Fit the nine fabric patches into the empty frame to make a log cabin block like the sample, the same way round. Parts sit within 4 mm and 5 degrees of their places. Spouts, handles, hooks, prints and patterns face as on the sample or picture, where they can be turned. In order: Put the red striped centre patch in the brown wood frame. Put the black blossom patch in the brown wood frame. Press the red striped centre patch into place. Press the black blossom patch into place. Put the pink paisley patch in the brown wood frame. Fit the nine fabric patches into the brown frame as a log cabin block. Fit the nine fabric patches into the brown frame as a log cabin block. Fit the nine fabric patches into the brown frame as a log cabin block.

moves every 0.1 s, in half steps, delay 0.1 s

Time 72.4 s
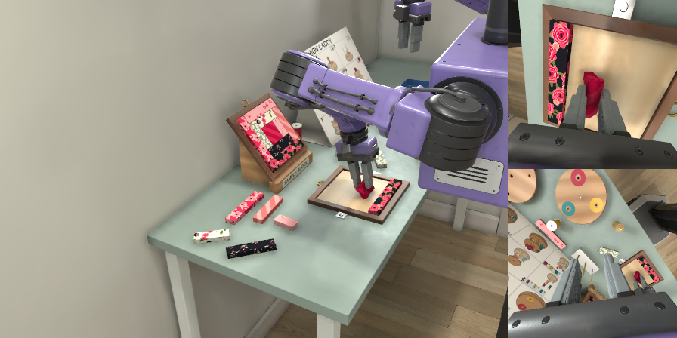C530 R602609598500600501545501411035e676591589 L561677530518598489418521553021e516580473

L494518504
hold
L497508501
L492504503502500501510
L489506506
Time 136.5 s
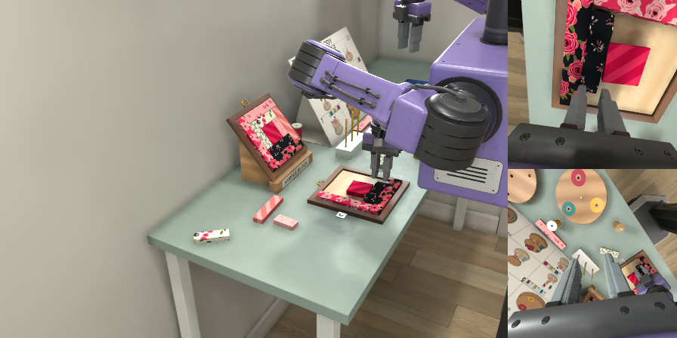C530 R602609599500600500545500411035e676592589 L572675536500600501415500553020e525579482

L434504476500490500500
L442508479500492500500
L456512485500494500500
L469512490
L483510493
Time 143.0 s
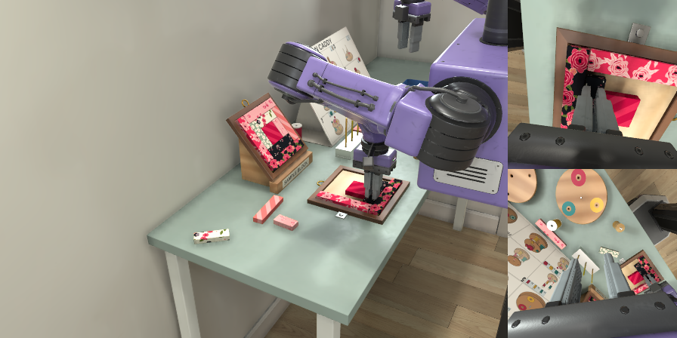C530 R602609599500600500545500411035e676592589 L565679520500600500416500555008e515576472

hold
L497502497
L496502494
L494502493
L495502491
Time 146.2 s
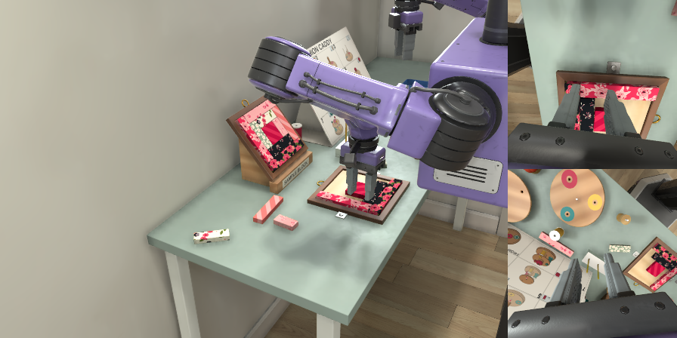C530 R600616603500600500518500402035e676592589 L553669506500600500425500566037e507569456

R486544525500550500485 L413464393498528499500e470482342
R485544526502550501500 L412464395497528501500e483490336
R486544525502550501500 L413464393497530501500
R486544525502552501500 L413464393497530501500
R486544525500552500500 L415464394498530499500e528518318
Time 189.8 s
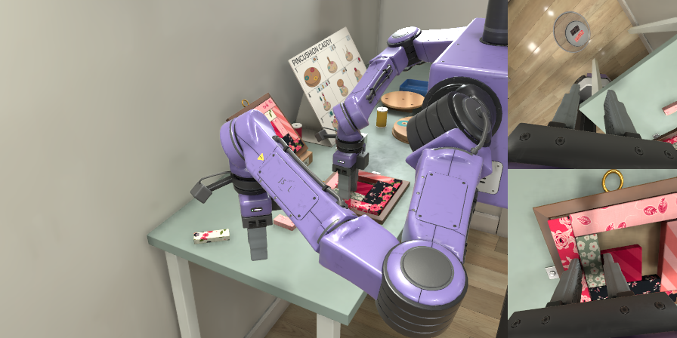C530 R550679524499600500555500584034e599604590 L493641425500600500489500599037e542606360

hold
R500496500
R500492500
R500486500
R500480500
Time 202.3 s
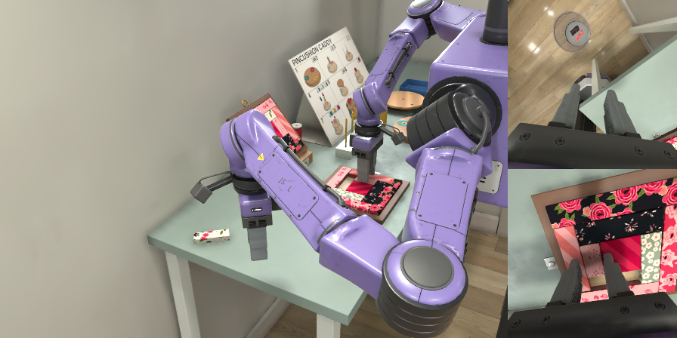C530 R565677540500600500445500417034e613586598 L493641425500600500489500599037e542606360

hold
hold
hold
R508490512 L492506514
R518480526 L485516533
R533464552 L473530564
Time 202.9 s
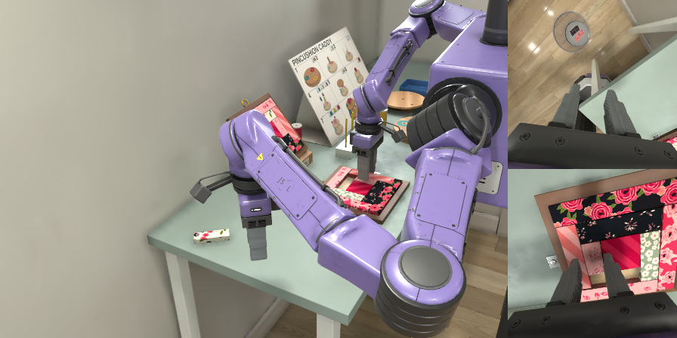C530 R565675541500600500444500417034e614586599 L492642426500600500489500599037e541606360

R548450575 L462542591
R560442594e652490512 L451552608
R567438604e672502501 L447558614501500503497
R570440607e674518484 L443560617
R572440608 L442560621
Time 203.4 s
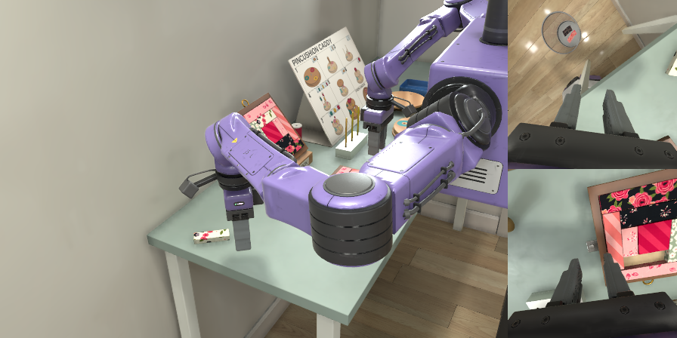C530 R575664558500600500444499417034e639583602 L484651445501600499489501599034e523586369

R572440608 L443560624
R572438608 L444560626
R572438608 L446562627
R572438608 L446562627
R570440607 L447564625
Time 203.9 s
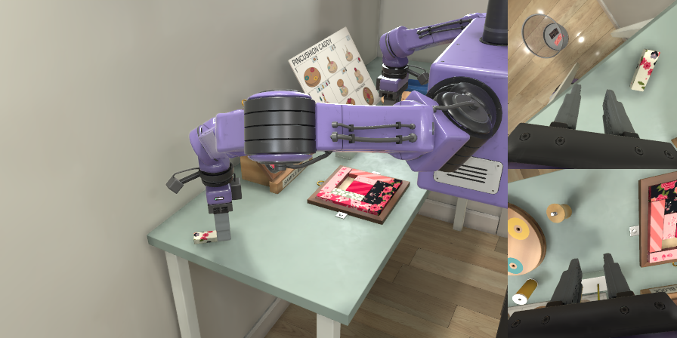C530 R590652579499600499445499417034e671591592 L472663469500600499489501599034e504570399

R567444604 L449562620e467546633
R554454586 L461554599e478552605
R540466563 L474542571e488544575
R525478535503500499500 L486526542e495528541
Le498512523
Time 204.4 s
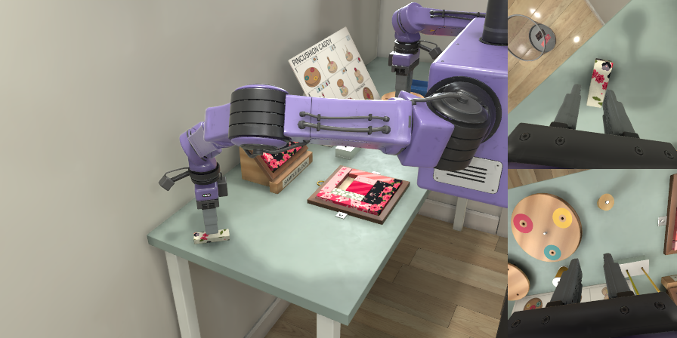C530 R601642597500600499445499417034e683598583 L464674490500600499489501599034e498577424

hold
hold
R499500502
hold
L500500500500500500540
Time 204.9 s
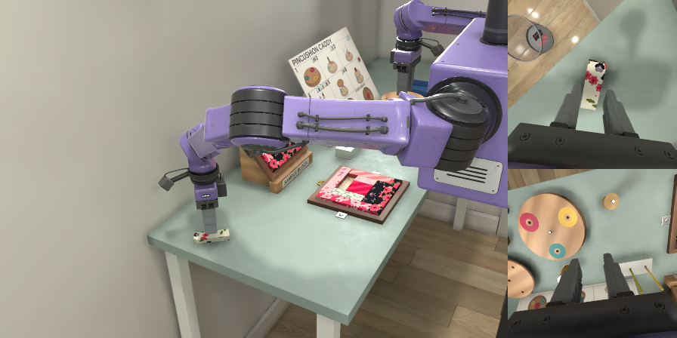C530 R602641598500600500445500417034e684598582 L463675491500600500489500599034e497579427

L500500500500500500540
L500500500500500500540
L500500500500502500510
hold
hold
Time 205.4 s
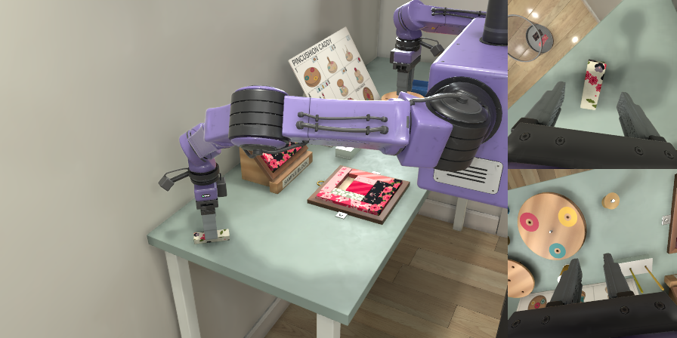C530 R602641598500600500445500417034e684598583 L463675491500600500489500599077e497579427

hold
L501500498501500498460
L500500500501500498460
L500500500500498500477
hold
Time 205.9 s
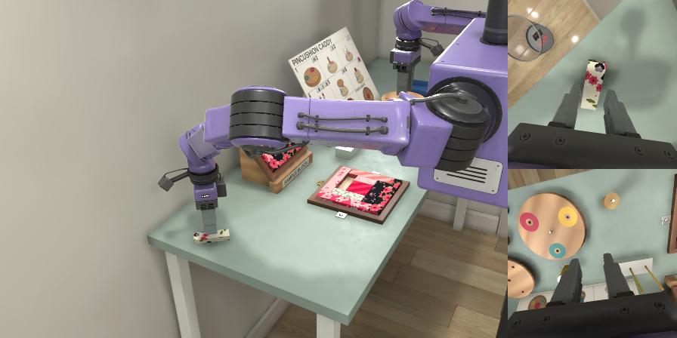C530 R602641598500600500445500417034e684598583 L463675491500600500490500599037e497579426

hold
L500498500500500500500
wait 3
L501508498
L499518497
L499532497
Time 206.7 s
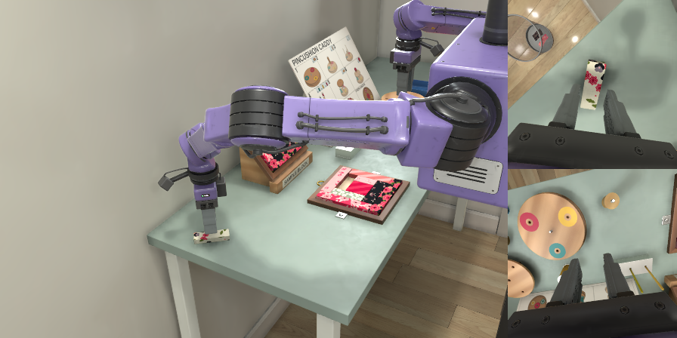C530 R602641598500600500445500417034e684598583 L463675491500600500489500599037e497579427

L498542499
L498540499
L500534500
L501520498
hold
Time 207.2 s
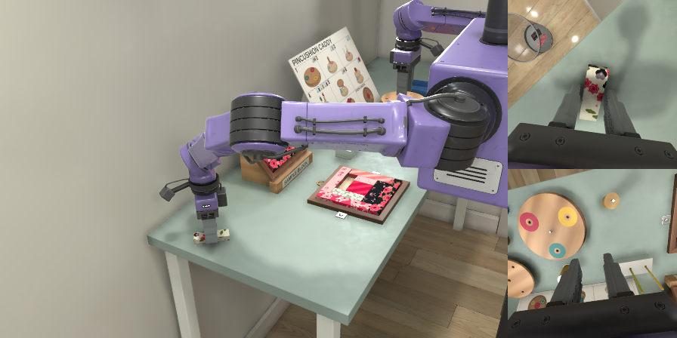C530 R602641598500600500445500417034e684598583 L463682491500600500489500599037e497582429

hold
hold
L500500500500500500491
hold
hold
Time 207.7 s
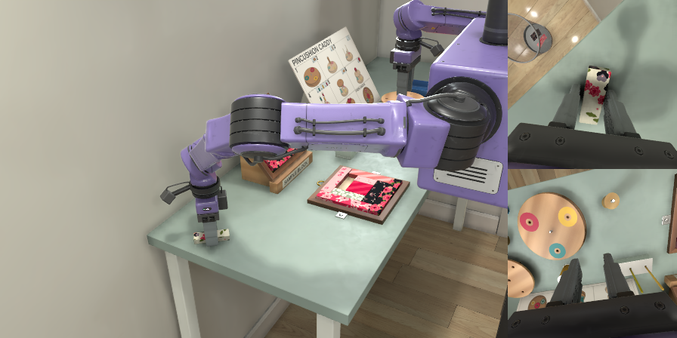C530 R602641598500600500445500417034e684598583 L463684491500600500489500599028e497583429

hold
hold
L500498500
L499492502
L499486502
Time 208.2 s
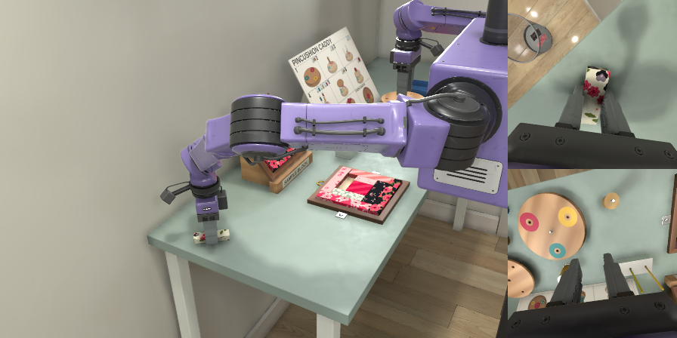C530 R602641598500600500445500417034e684598583 L463684491500600500489500599028e497583429

L500480500
L500478500
L500478500
L500482500
hold
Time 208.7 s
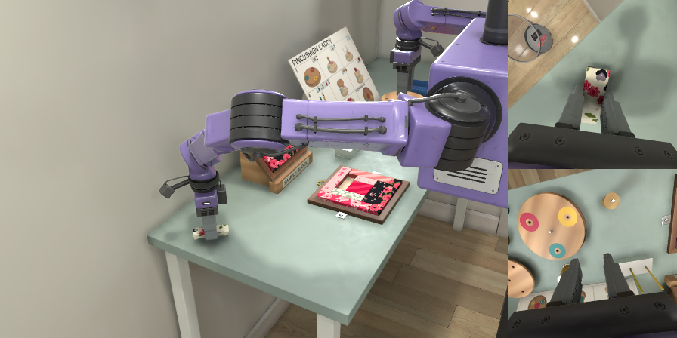C530 R602641598500600500445500417034e684598583 L463680491500600500489500599028e497581428

hold
hold
hold
L502498501
L506494502
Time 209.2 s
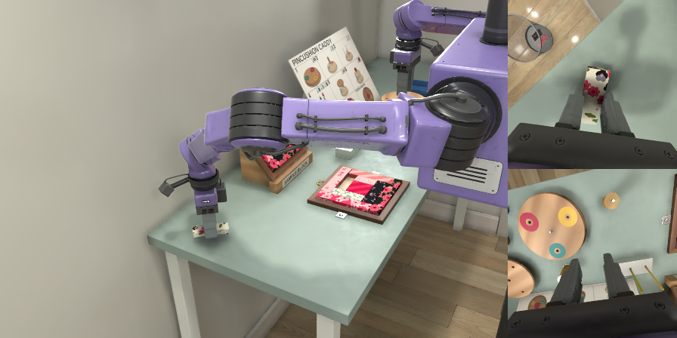C530 R602641598500600500445500417034e684598583 L463679491500600500489500599028e497580428

L514488508500496500500
L523482513500494500500
L535474520500490500500e503482499
L546468525500488500500
L562466533500482500500
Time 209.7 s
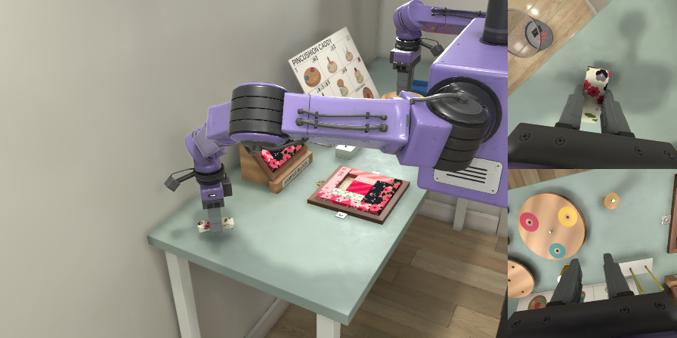C530 R602641598500600500445500417034e684598583 L467676493500600500486500599028e498578428

L576468543500478500500
L592476551501474498500
L604484558501470498500
L611492561499468497500e516466558
L614494564498468499500e519470566
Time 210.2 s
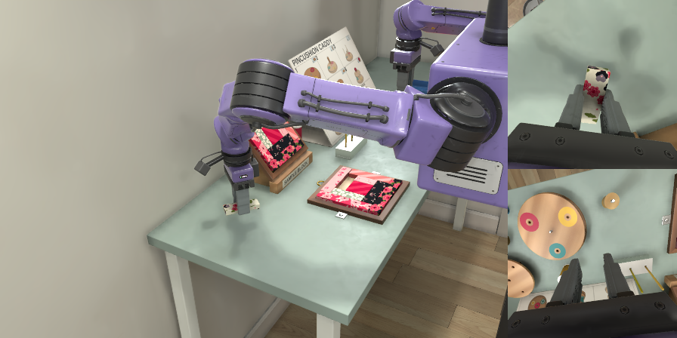C530 R602641598500600500445500417034e683598583 L484670503500600501469499595028e499570432

L616498565500466500500e524472572
L618500566500466500500e528476577
L621500565501466498500
L620500566501466498500
L620500566501466498500
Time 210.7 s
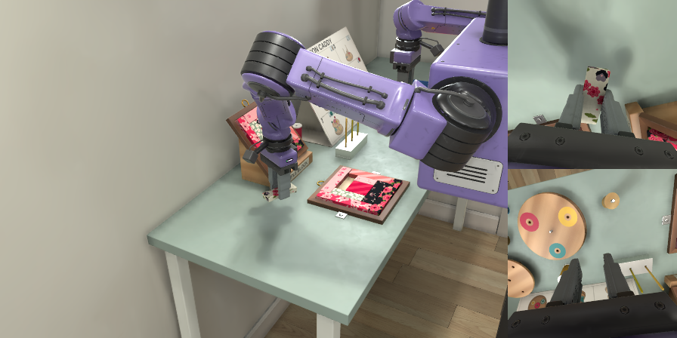C530 R602641598500600500445500417034e683598583 L506670515500600500449500586028e504565447

L618502566500466500500e552484587
L618502566500466500500e556490587
L616502565500466500500e560496584
L611504561501468498500
L603508555501472498500
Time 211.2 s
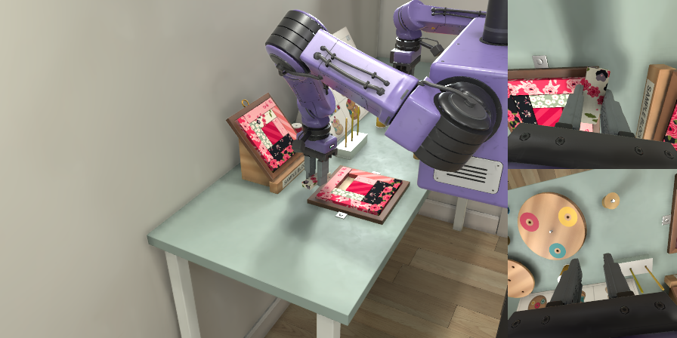C530 R602641598500600500445500417034e683598583 L532670530500600500428500570028e515561465

L589512548500476500500
L575514540500480500500
L559516532500482500500
L544516524501486498500e519522527
L528514515e503526514
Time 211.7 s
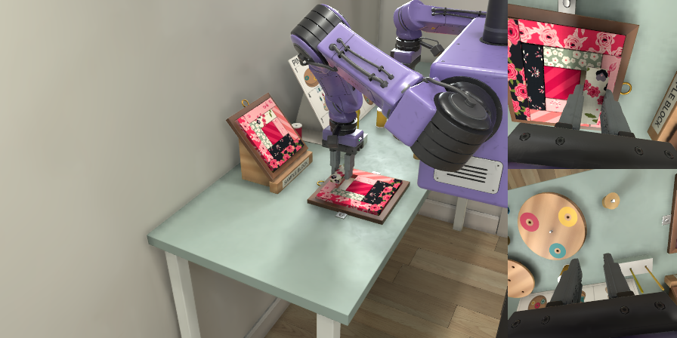C530 R602641598500600500445500417034e683598583 L549673538500600500418500557028e527563478

L516510508e494522504
L507504505502498501500e494512500
hold
hold
L500500500500500500500
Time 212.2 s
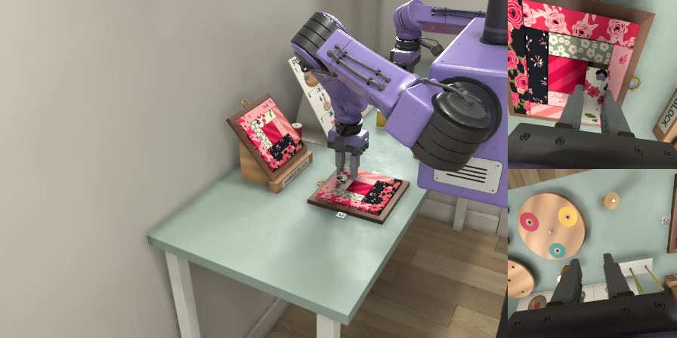C530 R602641598500600500445500417034e684598583 L552675540500600500416500555028e527566480

hold
hold
L500504500
L500510500
L500516500
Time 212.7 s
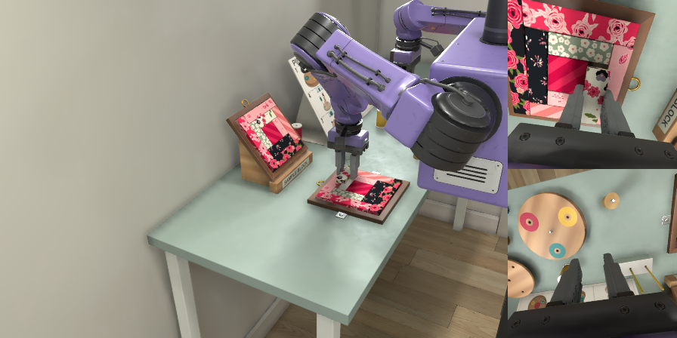C530 R602641598500600500445500417034e684598583 L552675540500600500416500555028e527566480

L500520500e494524504
L498518499e489524500
L497516501e487526499
Le492516499
L500506500500500500506
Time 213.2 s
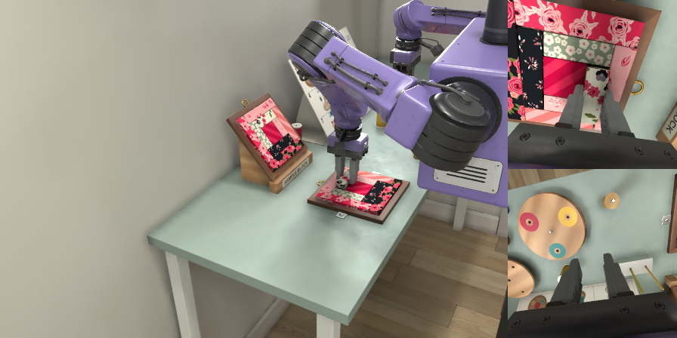C530 R602641598500600500445500417034e684598582 L552678540501600500416500555028e526570480

hold
hold
hold
hold
L500496500
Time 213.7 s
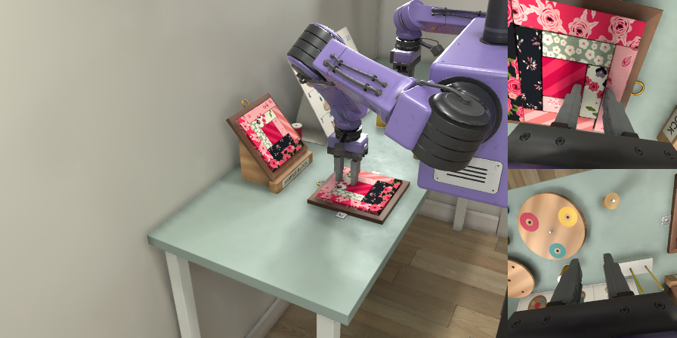C530 R602641598500600500445500417034e684598583 L552679540500600500416500555034e525571480

L500492500
L500486500
L500480500
hold
L500490500
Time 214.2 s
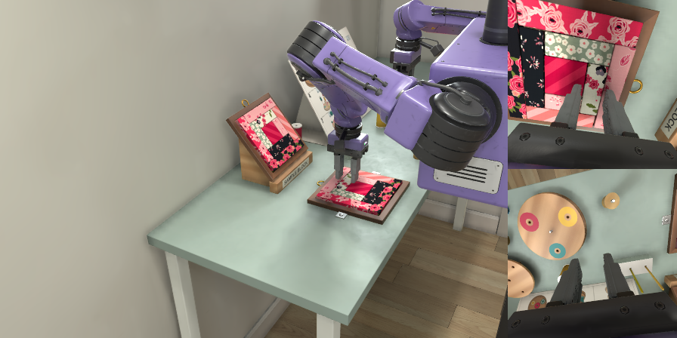C530 R602641598500600500445500417034e684598583 L552677540500600500416500555034e525570480

hold
hold
hold
L500486494
L501470486500500500523
L505440472
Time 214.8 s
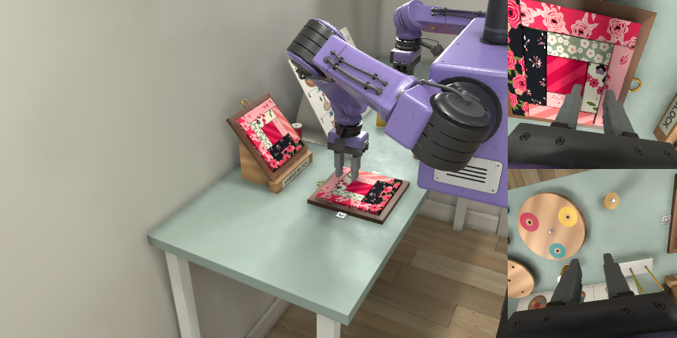C530 R602641598500600500445500417034e684598583 L552675540500600500416500555034e525569479

L505416459500500500535e487434456
L506396451e486422443
L509386445e487420435
L509384445e491422430
L508390447497500501500e495430431
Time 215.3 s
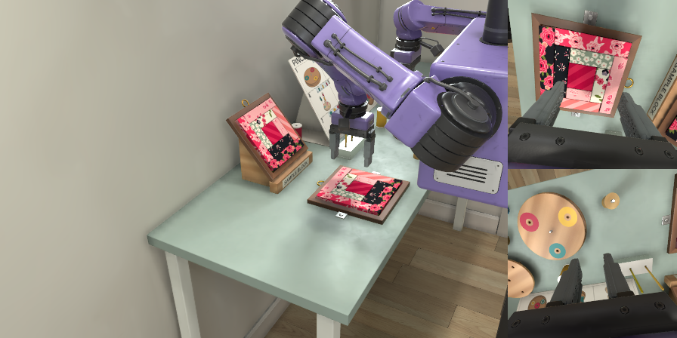C530 R602641598500600500445500417034e684598583 L553657532500600501416500555080e523556470

L506410457
L506436468
L503462482498500499500
hold
R500500500
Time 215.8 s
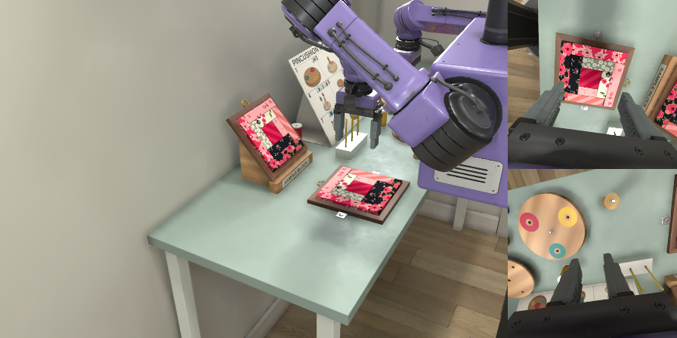C530 R602641598500600500445500417034e684598583 L554642524500600500416500555080e522545459

hold
hold
hold
hold
hold
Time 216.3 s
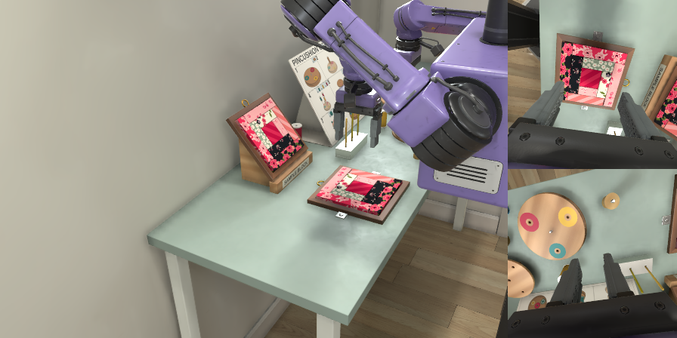C530 R602641598500600500445500417034e684598582 L554641524500600500416500555080e522544459

hold
hold
hold
hold
hold
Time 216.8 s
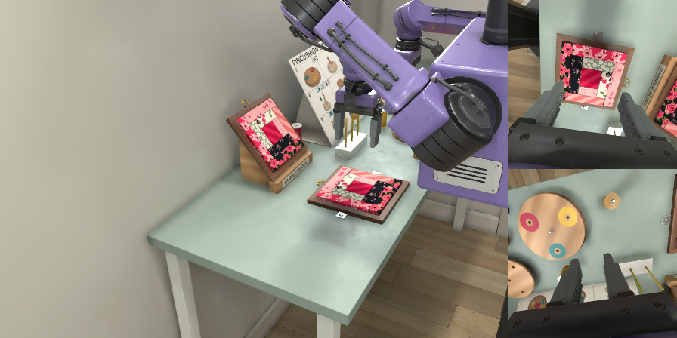C530 R602641598500600500445500417034e684598582 L554641524500600500416500555080e522544459

done
